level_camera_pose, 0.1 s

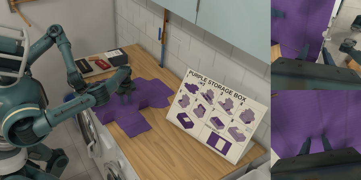R -57 953 1126, 0 100 0, 86 0 52, 36. L -249 942 1098, 28 94 18, -82 33 -48, 46. Base. Camera 980, 0 61 79, 100 0 0
R486738531500600500586500552036 L438736524528594518418533452046 B500500500

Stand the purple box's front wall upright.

R486738531500600500585500552036 L438736524529594518419534452046
